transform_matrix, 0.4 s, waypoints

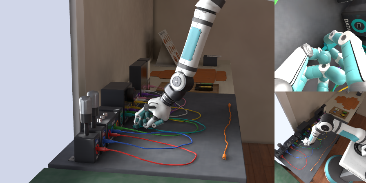R 692 120 13, 61 -13 -78, 4 -98 19, 20, tips 0 12 126, 24 -8 147, 14 20 146, 14 -10 105, 22 8 82. Base. Camera 407 1730 519, 18 -96 -21, -98 -19 0
matrix: 0.792 0.038 0.610 0.692 0.147 -0.981 -0.129 0.120 0.593 0.191 -0.782 0.013; gripper: 0.020; thumb: 0.000 0.012 0.126; index: 0.024 -0.008 0.147; middle: 0.014 0.020 0.146; ring: 0.014 -0.010 0.105; little: 0.022 0.008 0.082
base: 0.000 0.000 0.000

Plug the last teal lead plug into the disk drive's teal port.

matrix: 0.697 0.186 0.693 0.740 0.282 -0.959 -0.027 0.130 0.659 0.214 -0.721 0.112; gripper: 0.027; thumb: 0.000 0.027 0.102; index: 0.016 0.009 0.141; middle: 0.017 0.000 0.139; ring: 0.012 -0.017 0.093; little: 0.020 0.007 0.094
